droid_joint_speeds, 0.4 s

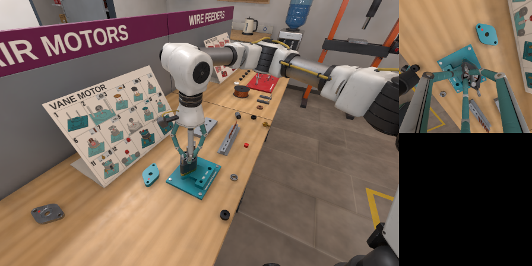R joints 95 59 -84 102 -91 97 -56, 509 -260 949, 2 -3 -100, 16 -99 4, 19, tips 0 -16 199, 14 8 200, -13 8 200. Torso joints 311. Base. Camera 463 168 1377, 3 -79 -61, -100 -6 4

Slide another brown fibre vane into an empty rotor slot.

[0.12, 0.23, 0.12, 0.10, 0.13, 0.19, 0.03, 0.92, 0.000, 0.002, 0.001, -0.005, -0.002, 0.000, 0.001, -0.002, 0.000, 0.000, 0.000, 0.000, 0.000]
